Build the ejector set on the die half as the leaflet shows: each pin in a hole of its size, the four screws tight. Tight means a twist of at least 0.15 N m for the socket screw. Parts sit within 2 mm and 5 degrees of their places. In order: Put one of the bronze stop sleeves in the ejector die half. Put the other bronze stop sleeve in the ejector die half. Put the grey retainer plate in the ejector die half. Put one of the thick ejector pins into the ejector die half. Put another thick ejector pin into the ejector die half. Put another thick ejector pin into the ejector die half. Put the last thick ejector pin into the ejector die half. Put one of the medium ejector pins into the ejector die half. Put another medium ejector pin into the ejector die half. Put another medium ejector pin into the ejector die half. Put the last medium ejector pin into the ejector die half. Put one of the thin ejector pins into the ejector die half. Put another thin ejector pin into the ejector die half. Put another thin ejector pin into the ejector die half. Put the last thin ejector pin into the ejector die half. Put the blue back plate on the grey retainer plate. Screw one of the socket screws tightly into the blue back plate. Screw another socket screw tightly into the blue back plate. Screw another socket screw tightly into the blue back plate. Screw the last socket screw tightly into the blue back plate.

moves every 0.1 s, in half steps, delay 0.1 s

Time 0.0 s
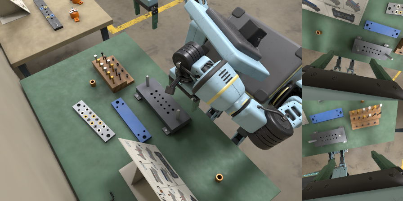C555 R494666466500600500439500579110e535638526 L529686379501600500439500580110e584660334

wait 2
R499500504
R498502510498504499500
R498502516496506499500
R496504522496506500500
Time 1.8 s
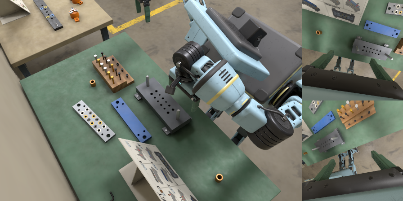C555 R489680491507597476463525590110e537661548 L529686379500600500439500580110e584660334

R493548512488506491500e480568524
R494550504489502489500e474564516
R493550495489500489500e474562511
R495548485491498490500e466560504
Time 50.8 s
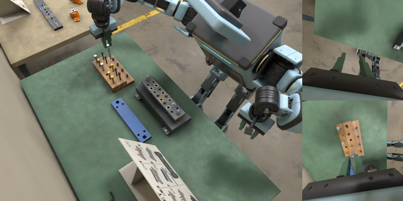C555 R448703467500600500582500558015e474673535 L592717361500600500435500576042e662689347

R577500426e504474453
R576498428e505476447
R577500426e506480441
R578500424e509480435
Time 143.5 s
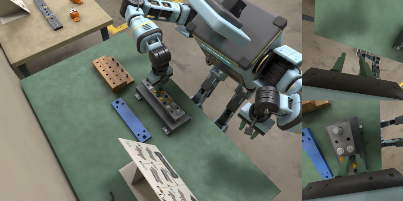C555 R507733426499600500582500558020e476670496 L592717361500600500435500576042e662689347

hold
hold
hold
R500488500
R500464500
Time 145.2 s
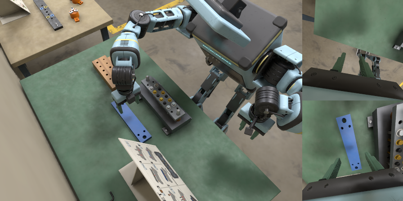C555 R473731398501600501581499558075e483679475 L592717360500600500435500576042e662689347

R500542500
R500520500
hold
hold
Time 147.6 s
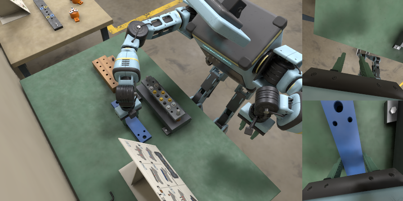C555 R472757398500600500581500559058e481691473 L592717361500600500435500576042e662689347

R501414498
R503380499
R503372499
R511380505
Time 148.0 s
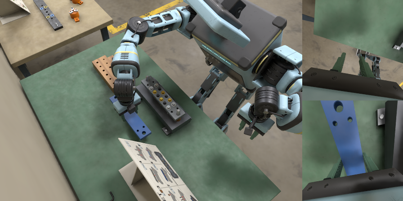C555 R472743398500600501581499559058e482684474 L591717360501600500435500576042e662689347

R531398515
R555422528
R580454540500502500500e492460540
R593480546e491468542
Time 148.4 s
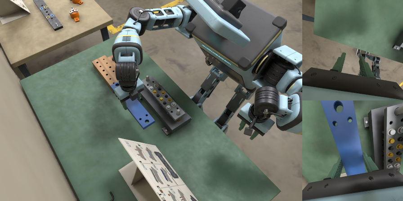C555 R479723401500600500581500559058e483674478 L591717360501600500435500576042e662689347

R599488549e494472537
R595488547e497474530
R589488545e501476521
R571490536e503482512
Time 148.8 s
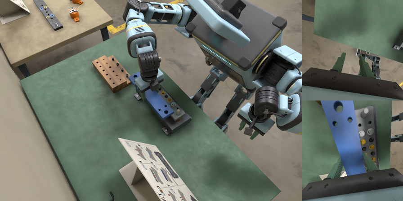C555 R499722411500600500582500558058e481668486 L591717360500600500435500576042e662689347

R544498523e502492505
R522498510e502496501
Re503496499
hold
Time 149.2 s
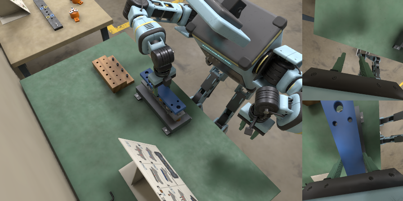C555 R510723416500600500581500558058e482667488 L592717360500600500435500576042e662689347

hold
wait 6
R504488502
hold
hold
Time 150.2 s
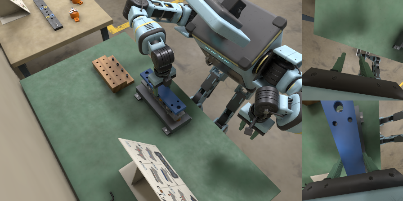C555 R510724416500600500581500558058e482666488 L591717360500600500435500576042e662689347

hold
R500492500
R501498498
R501504498
R502506501
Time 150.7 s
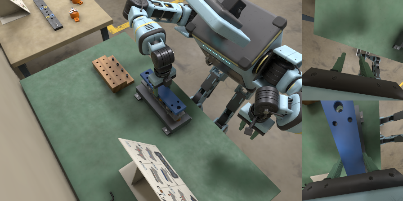C555 R510724416500600500581500558058e481667487 L592717360500600500435500576042e662689347

R501508503
R501510503e498504499
R502512501e499504497
R502508501e501500498
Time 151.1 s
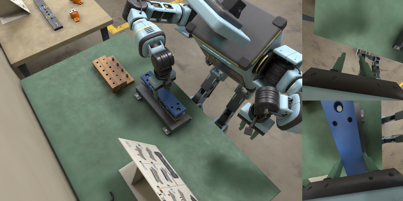C555 R510729416500600500581500558058e481669487 L592717361500600500435500576042e662689347

R502504501e501500498
R502502501e501500498
R502498501e501500498
Re500500500
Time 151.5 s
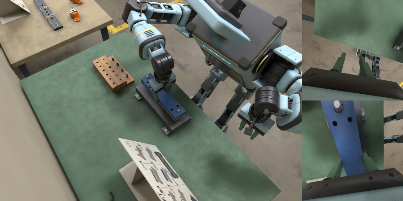C555 R510733416500600500581500558058e480670486 L592717360500600500435500576042e662689347

hold
hold
R502500501500500500517
hold
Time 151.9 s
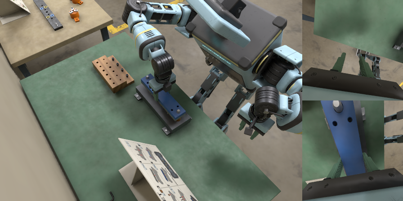C555 R510733416500600500581500558058e480671486 L592717360500600500435500576042e662689347

hold
hold
R499492502
R499470502e506480505
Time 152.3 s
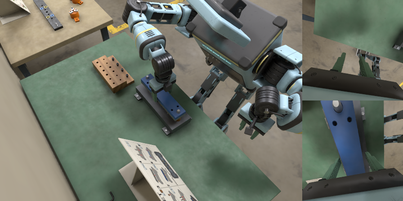C555 R510733416500600500581500558075e480671486 L592717361500600500435500576042e662689347

R491454509500494500460
R477452525500480500460
R455466543500460500460
R439484559500440500472
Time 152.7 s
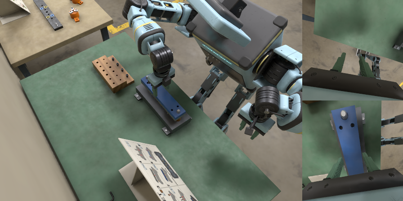C555 R508724418500600500577500564052e480667490 L592717360500600500435500576042e662689347

R431498571500428500500
R426502576500424500500e471526588
R424500577500424500500
R426498576500426500500
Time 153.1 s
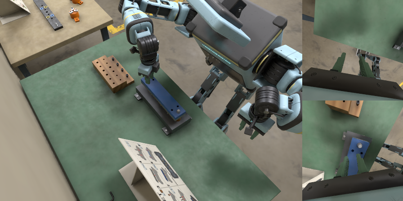C555 R493723433500600499536501593024e473672508 L592717361500600500435500576042e662689347

R426500576502426501500
R425502575502424501500e494528577
R431502567502424501500e499524568
R442504557500424500500e501522554
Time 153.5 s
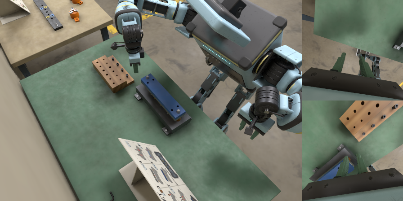C555 R477723450500600500480500598024e470679526 L592717361500600500435500576042e662689347

R456518546500440500500
R466538535502472501500
R476554522
R489564510
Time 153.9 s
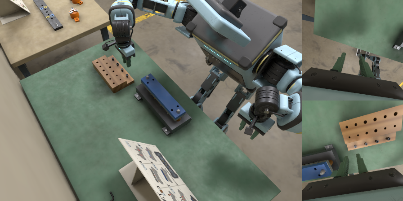C555 R466727461500600500443500582024e470685537 L592717361500600500435500576042e662689347

R498568504500500500500
R500568500
R500564500e498518504
R502554501e499512502
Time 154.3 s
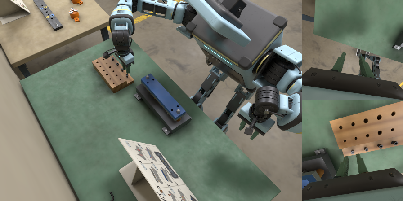C555 R465742462500600500442500582024e470691539 L592717361500600500435500576042e662689347

R500536500
R500516500
hold
hold
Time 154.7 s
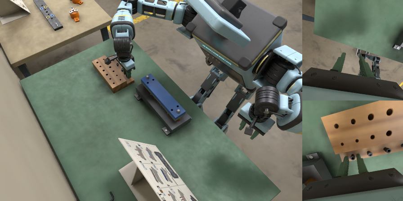C555 R465750462500600500442500582024e470693539 L592717361500600500435500576042e662689347

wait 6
R498500499
hold
hold
hold
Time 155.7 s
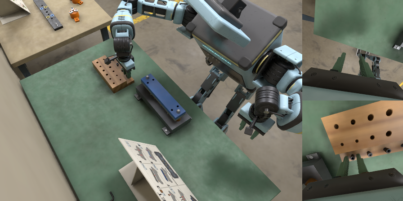C555 R464750462500600500442500582024e470693539 L592717361500600500435500576042e662689347

R498500499
R496500498
hold
R498500499500500500476
hold
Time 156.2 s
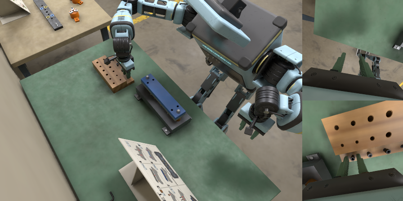C555 R464750462500600500442500582024e470693539 L592717361500600500435500576042e662689347

hold
hold
R500496500
R500478500
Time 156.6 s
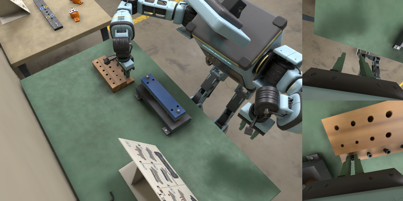C555 R464750462500600500442500582011e470693539 L592717361500600500435500576042e662689347

R500454500
R500424500
R503402499
R506394496e505458489
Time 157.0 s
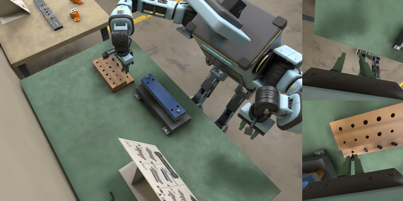C555 R464737462500600500442500582011e470690539 L592717361500600500435500576042e662689347

R512400488500496500500e506450478
R537430464500480500500
R560460440502464501500
R572484428502458501500
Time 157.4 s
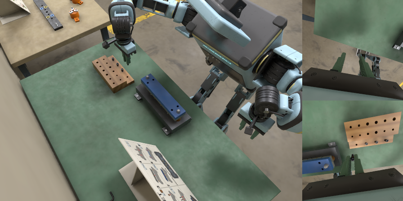C555 R470719457500600500434500575011e471681534 L592717361500600500435500576042e662689347

R575496425501458498500
R578502424499456497500e504484418
R579502422498456499500e510482414
R576500423498458499500e514486414
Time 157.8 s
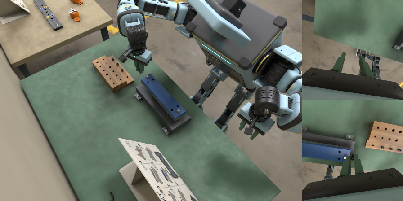C555 R486718440500600501413500550011e471677516 L592717361500600500435500576042e662689347

R576500423498458499500e519492409
R575500425500458500500e525490410
R575500425500456500500
R579500422498456499500
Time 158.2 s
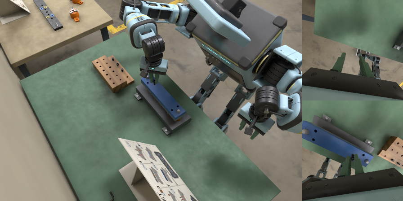C555 R503718423500600501402500519011e475674496 L592717361500600500435500576042e662689347

R576500423498458499500
R575500425500458500500
R570500431500462500500e552498423
R551506449497470501500e542496445
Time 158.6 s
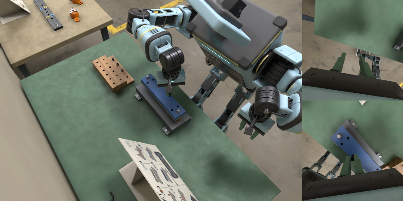C555 R520717406500600501401500486011e484675476 L592717361501600500435500576042e662689347

R531510468497478501500
R517520484
R509526491
R504520495
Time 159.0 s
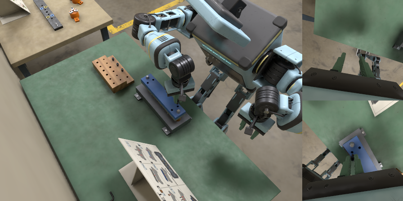C555 R527721400499600500404500474011e490675467 L592717361500600500435500576042e662689347

hold
hold
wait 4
R498502499
R499506497
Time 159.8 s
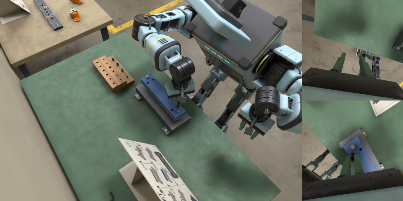C555 R527722399500600500403500474011e490677466 L592717361500600500435500576042e662689347

R501512498
R500516500
R500518500
R500516500
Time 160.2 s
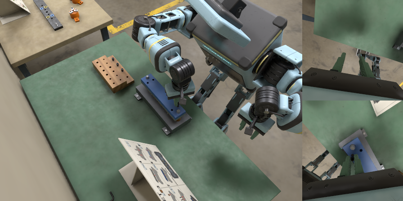C555 R527725399499600500404500474011e490678466 L592717361500600500435500576042e662689347

R500514500
R500510500
R500506500
hold
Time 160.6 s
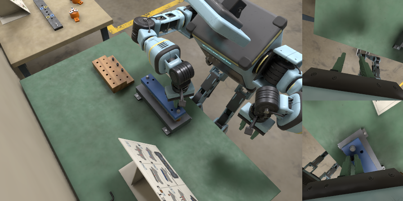C555 R527728399500600500403500474011e490679466 L592717361500600500435500576042e662689347

hold
R498504499500546500500
R498504499500596500500e502484505
R498504499500614500500
R500504500500614500500
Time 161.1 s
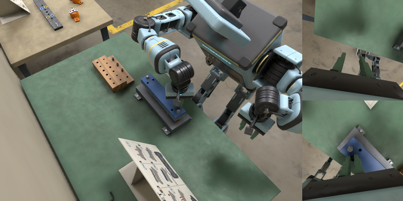C555 R527728399500600500400500508011e490678466 L592717361500600500435500576042e662689347

R500504500500614500500e506476505
R500504500500616500500
R500504500500616500500
R500504500500614500500
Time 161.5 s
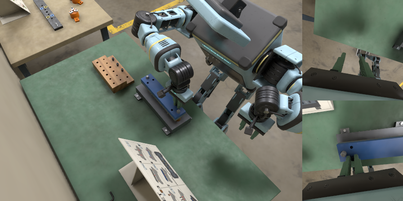C555 R527728399500600500442500581011e491673468 L592717361500600500435500576042e662689347

R501504498502614501500e512474503
R501504498502614501500
R501504498499614502500
R501504498499616502500e513474506
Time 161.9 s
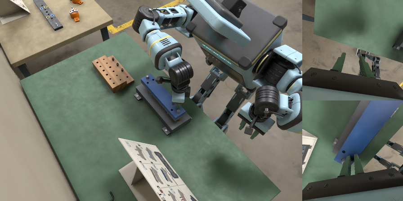C555 R527728400500600501523499597011e493668468 L592717361500600500435500576042e662689347

R499504497500616500500
R499504497500614500500e519470502
R499504497499614502500
R497504496499614502500
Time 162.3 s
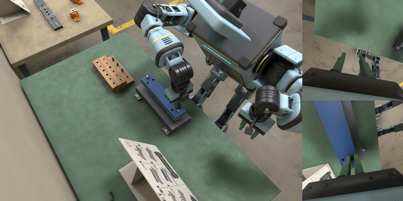C555 R527728400500600501589499545011e496662469 L592717361500600500435500576042e662689347

R497502496499614502500
R497502496501616503500e530466501
R495502496501616503500
R495502496501616503500
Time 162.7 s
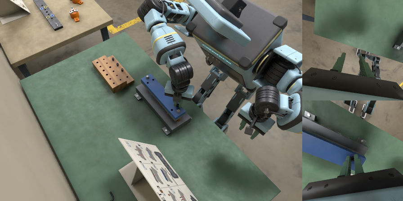C555 R527728400501600501592500462011e501656470 L592717361500600500435500576042e662689347

R495502497499614502500e535468501
R493502497499614502500
R492502498501610503500
R492502498501604503500e529480499
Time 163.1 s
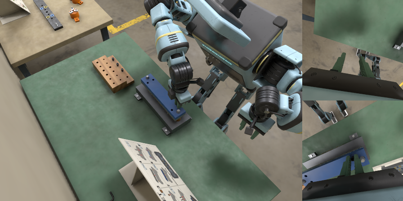C555 R528728399501600500531500405011e508649470 L592717361500600500435500576042e662689347

R492502498500600504500e518488500
R492502498501600503500e507496499
R491502500501582503500e501500498
R493502501501542503500
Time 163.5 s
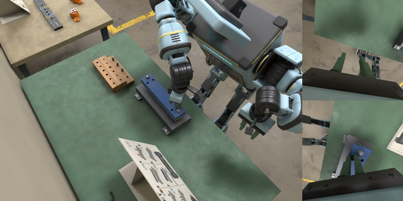C555 R528728399501600500456500410011e512646470 L592717361500600500435500576042e662689347

hold
hold
R495502502502450501510e450540498
R495502502502398501506e407584496
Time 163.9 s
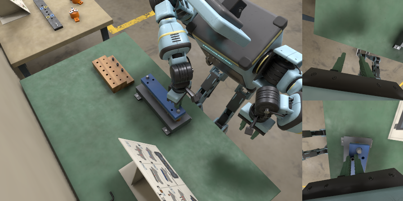C555 R528728399501600500440500420011e512646470 L592717361500600500435500576042e662689347

R494502499500382500500e420584495
R499500497498382499500
R504498500500382500500
R502500501500382500500
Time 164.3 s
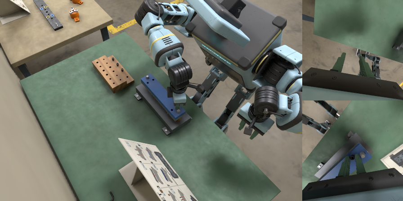C555 R526728399500600500518500402017e497661469 L591717361500600500435500576042e662689347

R500500500498382499500
R498500499498382499500
R500500500500382500500
R503500499500382500500e494520495
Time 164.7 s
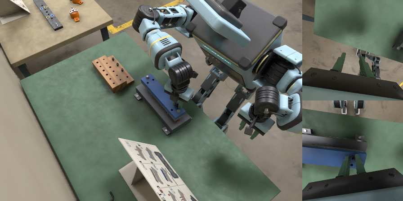C555 R526728399500600500588500453017e493669468 L592717361500600500435500576042e662689347

R503500499500382500500
R500500500500384500500
R500500500500388500500e494514499
R500500500500394500500
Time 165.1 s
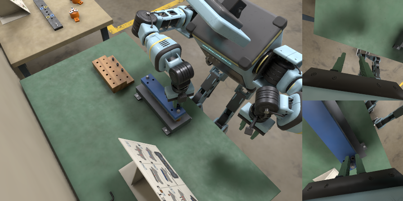C555 R527728399500600500592500539017e491674467 L592717361500600500435500576042e662689347

R500500500501392498500e496512498
R500500500501388498500
R500500500500382500500
R500500500500382500500
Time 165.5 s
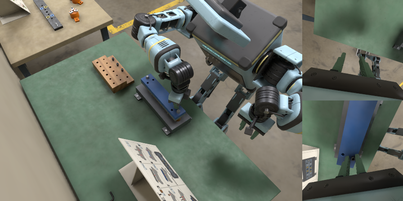C555 R527728399500600500533500594017e490677467 L592717361500600500435500576042e662689347

R500500500500382500500e497514496
R500500500500382500500
R500500500500382500500
R500500500501382498500
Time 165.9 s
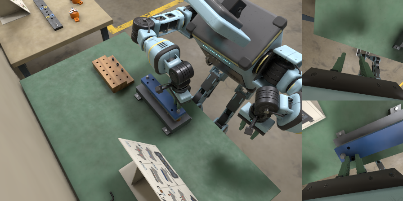C555 R526728399499600500446500584017e489680466 L592717361500600500435500576042e662689347

R500498500501382498500
R502500501500384500500e500512496
R502500501500418500500
R501500498500464500500
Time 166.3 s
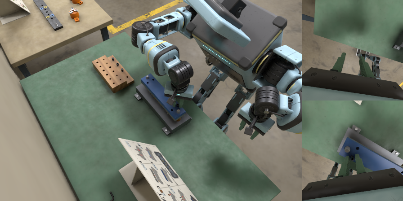C555 R526727399500600500401500511017e489685465 L592717361500600500435500576042e662689347

hold
R500500500
R500500500500502500483
R500500500500536500500
